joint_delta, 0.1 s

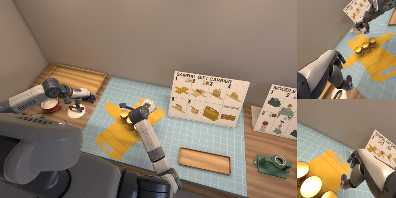R joints 18 13 -31 107 -13 -81 52, 576 -129 922, 21 4 -98, 93 -32 19, 28, tips 16 15 109, 17 72 108, 6 43 74, -10 40 67, -22 39 60. L joints 54 58 -60 114 74 -58 13, 502 171 1009, -11 -12 -99, -77 64 1, 28, tips 16 -15 109, 16 -73 108, 6 -44 74, -10 -40 66, -21 -39 60. Torso joints 782. Base. Camera -23 -234 1836, 60 9 -80, 15 -99 0

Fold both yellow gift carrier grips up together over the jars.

R568496487421523459539489t501510497i500495500m500500500r500500500l500500501 L476497472619337467662489t501490497i500505500m500500501r500500501l500500500 B500500500
